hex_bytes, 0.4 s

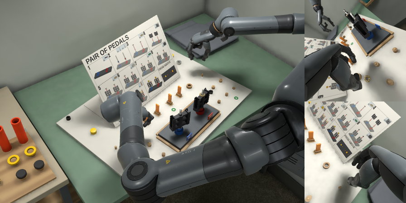R 206 922 1207, -1 100 -6, -97 0 26, 35, tips 17 20 124, 26 72 125, 6 72 124, -13 40 66. L -46 970 830, -6 99 9, -68 3 -73, 18, tips 17 -22 108, 26 -70 109, 6 -44 75, -13 -40 67. Base. Camera 1045, 0 71 71, 100 0 0

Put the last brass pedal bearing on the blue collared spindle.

558AF99747FB799962A918018138007FB7FD7FE8007F57FF8028008097C08998D08457EDA42CF6800800800800800800800800800800800800800800800
